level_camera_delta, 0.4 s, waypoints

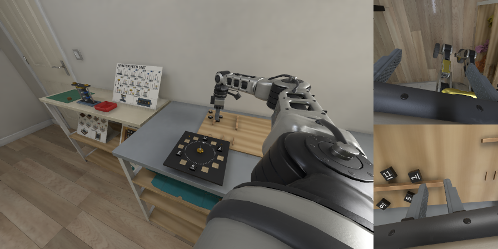R 170 359 605, 0 100 -1, -23 -1 -97, 28. L -425 107 -88, 0 100 0, 66 0 75, 110. Base. Head -49 34. Camera 424, 0 57 82, 100 0 0

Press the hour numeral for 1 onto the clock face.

R524517534501498499500 L500500500 B500500500
